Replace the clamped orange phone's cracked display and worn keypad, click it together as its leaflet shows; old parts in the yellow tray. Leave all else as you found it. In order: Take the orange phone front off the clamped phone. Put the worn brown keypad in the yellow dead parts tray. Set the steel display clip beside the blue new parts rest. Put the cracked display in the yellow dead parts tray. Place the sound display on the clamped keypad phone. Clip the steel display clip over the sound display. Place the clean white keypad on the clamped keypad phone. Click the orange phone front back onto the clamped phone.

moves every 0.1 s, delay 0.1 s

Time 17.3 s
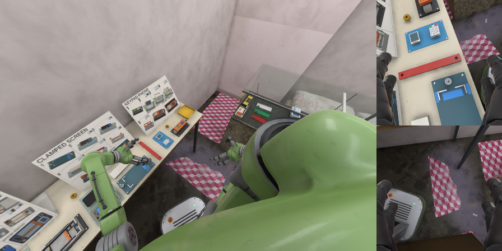C555 R553670322462585537567498574126t518426647i518574647m482574647r482426647e526634244 L435677325542574552560520423126t518574647i518426647m482426647r482574647e450643228

R500500499 L500499499
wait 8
R501499500500499500500 L501499500500501501500t500499500i500501500m500501500r500499500
R501499505500494498500t500506500i500494500m500494500r500506500 L504495502498504503500t500494500i500506500m500506500r500494500
R500498512501487495500t500512500i500489500m500489500r500511500 L508489505496508505500t500488500i500512500m500512500r500488500
R498496522501479493500t500511500i500489500m500489500r500511500 L519481507493513503500t500489500i500512500m500512500r500488500
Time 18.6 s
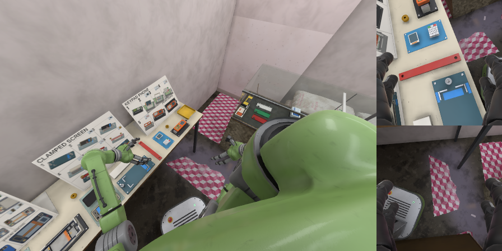C555 R553670325461586533560496580119t518433647i518567647m482567647r482433647e530634247 L437675326542578547555520419119t518567647i518433647m482433647r482567647e449642231

R494494530501473492500t500509499i500490499m500490499r500510499 L530474509492515499500t500491500i500511500m500511500r500489500
R486493535501470493500t500506500i500489500m500489500r500511500 L537475511493510492500t500494500i500511500m500511500r500489500
R477492537501470496500t500505500i500489500m500489500r500511500 L539479512495503486500t500495500i500511500m500511500r500489500
R467490534501472501500t500505500i500488500m500488500r500512500 L532485510496499485500t500495500i500511500m500511500r500489500
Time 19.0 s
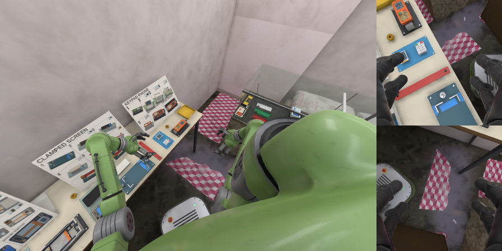C555 R546667339459590517520491598095t518443647i518554647m482554647r482446647e543634260 L451665330555577533544507410094t518557647i518447647m482447647r482553647e447636240

R459490529500476505500t500507500i500489498m500489498r500511498 L523490507497498488500t500493500i500511500m500511500r500489500
R454490522498480507500t500508500i500489493m500489493r500511493 L512494503499499493500t500492500i500511500m500511500r500489500
R451489517498484508500t500508500i500488487m500488487r500513487 Lt500491500i500510500m500510500r500490500
R449489513497487510500t500509497i500488486m500488486r500512486 Lt500491500i500505500m500505500r500495500
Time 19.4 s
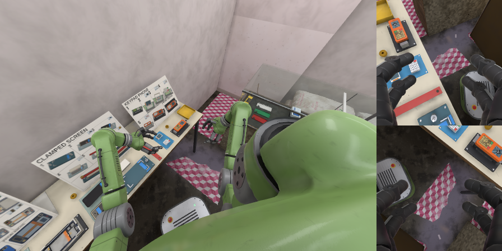C555 R529664348450587501491494599074t518451647i518540642m482540642r482460642e546631273 L458663332563571532546500411075t518549647i518458647m482458647r482542647e447635242

R449490510496489511500t500509493i500496493m500496493r500504493 Lt500491500i500503500m500503500r500497500
R449489508495491510500t500509490i500496496m500496496r500503496 Lt500497500i500501500m500501500r500499500
R450489506495492510500t500510487r500502498 Lt500494499i500515497m500515497r500485497
R459491503496494509500t500511494i500496498m500496498r500504498 Lt500498500i500501500m500501500r500499500
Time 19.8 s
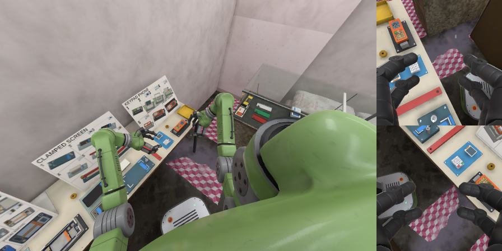C555 R504659352439577484474499596050t518465636i518531631m482531631r482469631e544626287 L458663332563571532546500411059t518540647i518465646m482465646r482535646e447635242

R471493500497497506500t500510501i500485494m500485494r500515494 Lt500493499i500507499m500507499r500493499
R485495499498499504500t500497502i500499500m500499500r500501500 Lt500499500i500493501m500493501r500507501
Rt500498496i500503501m500503501r500497501
R500499498t500499495i500506502m500506502r500494502
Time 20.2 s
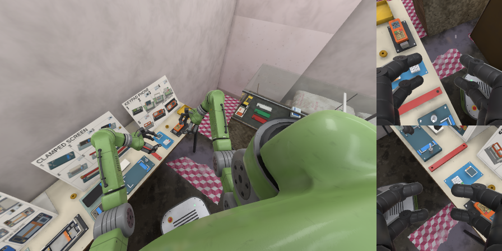C555 R496657352435573479470501595041t518469634i518526630m482526630r482474630e542625290 L458663332563571532546500411055t518536646i518465646m482465646r482535646e447635242

Ri500503501m500503501r500496501 Li500498500m500498500r500502500
Rt500501499
R500500499i500501500m500501500
hold
L500499498
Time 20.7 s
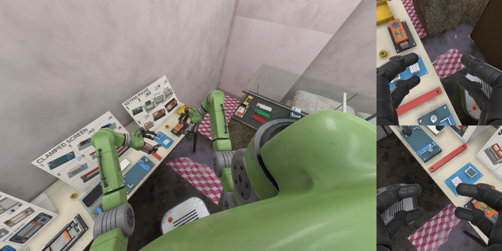C555 R496657352435573480470500596043t518470631i518529630m482529630r482470631e542625289 L458663332563571532546500411058t518537646i518463647m482463647r482537647e447635242

hold
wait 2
B500499501
L500500499 B501494503
B503487506
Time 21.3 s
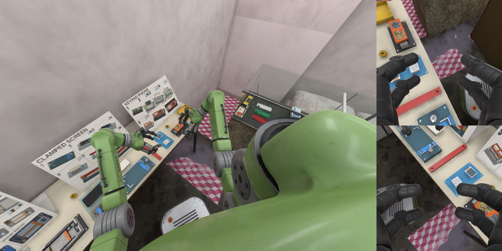C555 R496657352435573480471500596043t518470631i518529630m482529630r482470631e543625290 L458663332563571532546500411058t518537646i518463647m482463647r482537647e448635242

B504480510
B505474513
B507468516
B509463520
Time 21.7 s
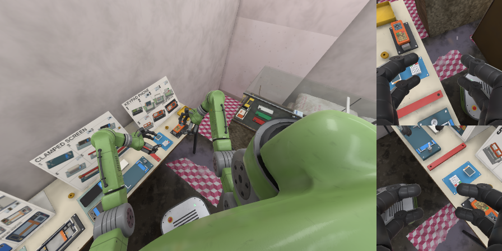C555 R496657353435573480471500596043t518470631i518529630m482529630r482470631e544625292 L459663332563571532546500411058t518537646i518463647m482463647r482537647e449635243

B510458523
B510453525
B511448526
B513445528
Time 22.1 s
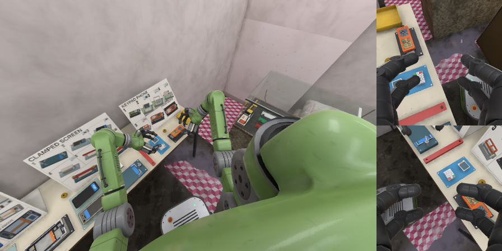C555 R496657353435573480471500596043t518470631i518529630m482529630r482470631e545625292 L458663332563571532546500411058t518537646i518463647m482463647r482537647e450635243

B514442530
B514440532
B514438533
B515437533
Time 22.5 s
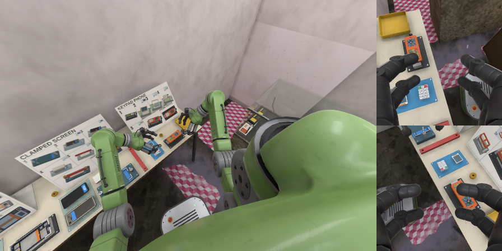C555 R496657353435573480471500596043t518470631i518529630m482529630r482470631e544625292 L458663332563571532546500411058t518537646i518463647m482463647r482537647e449635243

B515437533
B515437533
B514438532
B514440531
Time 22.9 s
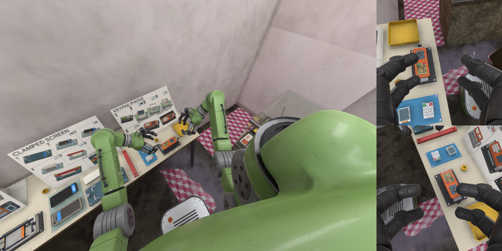C555 R496657353435573480470500596043t518470631i518529630m482529630r482470631e544625292 L458663332563571532546500411058t518537646i518463647m482463647r482537647e449635243

B513443530
B512446528
B511450526
B510454524
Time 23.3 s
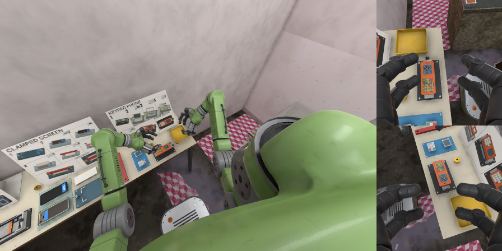C555 R495657352435573479470500596043t518470631i518529630m482529630r482470631e543625291 L458663332563571532546500411058t518537646i518463647m482463647r482537647e448635242

B509459521
B508465518
B507470516
B505476513
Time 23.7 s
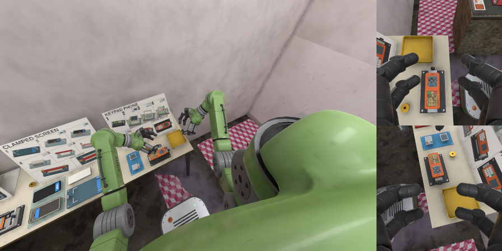C555 R495657352435573479470500596043t518470631i518529630m482529630r482470631e542625290 L458663332563571532546500411058t518537646i518463647m482463647r482537647e447635242

B504482509
B502489505
hold
hold
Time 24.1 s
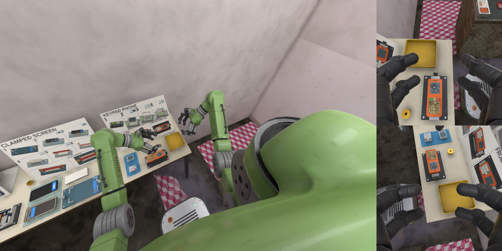C555 R495657352435573479470500596043t518470631i518529630m482529630r482470631e541625288 L458663331563571532546500411058t518537646i518463647m482463647r482537647e446635240

hold
hold
hold
hold
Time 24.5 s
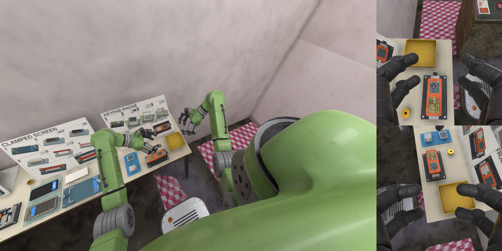C555 R496657353435573480471500596043t518470631i518529630m482529630r482470631e543625290 L458663332563571532546500411058t518537646i518463647m482463647r482537647e447635242

hold
hold
hold
hold
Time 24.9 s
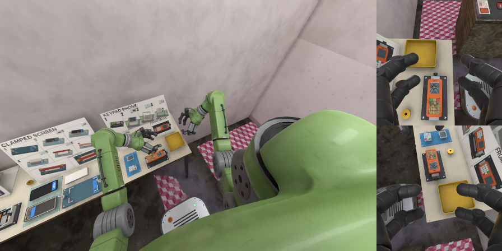C555 R496657352435573480471500596043t518470631i518529630m482529630r482470631e542625289 L458663332563571532546500411058t518537646i518463647m482463647r482537647e447635241

R499501498 L499501498
R500506499e500506501 L500506499e500506501
R501512499e500513501 L501512500e500513501
R501519499e500519501 L501518500e500519501
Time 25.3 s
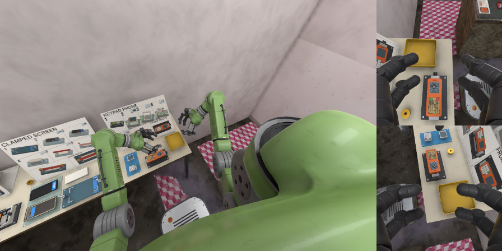C555 R496657353435573480470500596043t518470631i518529630m482529630r482470631e542626290 L458663332563571532546500411058t518537646i518463647m482463647r482537647e447635242

R500524499e500522501 L500523499e500522500
R500525499e500524501 L500525498e500523500
R500523499e500523501 L500524498e500523500
R500522499e500523501 L500523499e500522501
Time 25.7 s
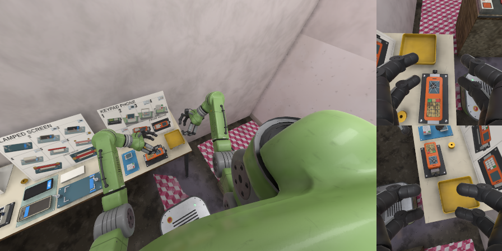C555 R496659352435573479470500596043t518470631i518529630m482529630r482470631e542627289 L458664332563571532546500411058t518537646i518463647m482463647r482537647e447637241

R500521499e500522501 L500521499e499522501
R500521499e500522501 L500521499e500522501
R500520499e500522501 L500520499e499522501
R500521499e500523501 L500522499e500522501
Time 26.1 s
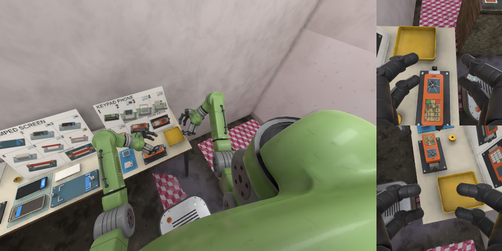C555 R496659352435573480471500596043t518470631i518529630m482529630r482470631e542627289 L458664332563571532546500411058t518537646i518463647m482463647r482537647e447637241

R500521499e500522501 L500521499e500522501
R500521498e500521500 L500521499e500522501
R500519498e500521500 L500519499e500521501
R500516499e500519501 L500516499e499520501
